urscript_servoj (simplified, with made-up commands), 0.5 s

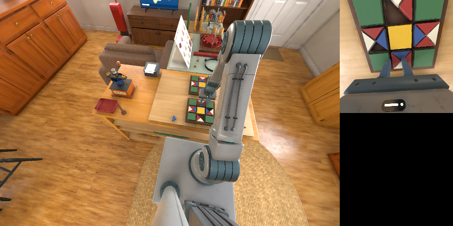R joints -6 40 -7 117 12 24 -11, 506 2 50, 0 0 -100, -2 100 0, 30. Torso joints 536. Base. Camera -12 162 757, 47 9 -88, 19 -98 0
servoj([-0.1104, 0.7052, -0.1296, 2.0369, 0.2145, 0.4130, -0.2007])
rq_move(186)
set_torso([0.536])
set_base([0.000, 0.000, 0.0000])

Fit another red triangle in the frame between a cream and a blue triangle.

servoj([-0.0408, 0.6653, -0.1807, 1.9950, 0.2351, 0.5011, -0.1678])
rq_move(168)
set_base([0.000, 0.000, -0.0001])
